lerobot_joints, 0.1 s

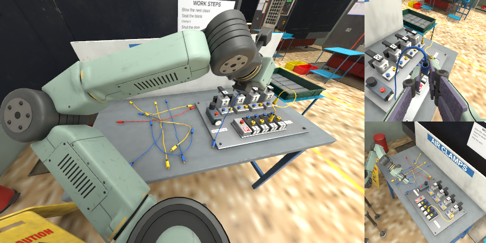R joints -54 111 47 130 80 56 -50, 572 -271 318, 46 -72 -52, -78 -60 14, 13. Torso joints 611. Base. Head -4 44. Camera 238 -6 495, 72 -5 -69, -7 -100 0
{"j1.pos": -53.6, "j2.pos": 111.1, "j3.pos": 47.2, "j4.pos": 130.4, "j5.pos": 79.8, "j6.pos": 56.0, "j7.pos": -50.0, "grip.pos": 10, "t1.pos": 611.3, "forward.pos": 0.0, "left.pos": 0.0, "turn_left.pos": 0.0, "pan.pos": -3.9, "tilt.pos": 43.9}

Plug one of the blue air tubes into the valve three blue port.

{"j1.pos": -40.6, "j2.pos": 110.0, "j3.pos": 55.7, "j4.pos": 128.1, "j5.pos": 92.5, "j6.pos": 59.9, "j7.pos": -55.9, "grip.pos": 0, "t1.pos": 611.5, "forward.pos": 0.0, "left.pos": 0.1, "turn_left.pos": 0.0, "pan.pos": -4.0, "tilt.pos": 43.9}
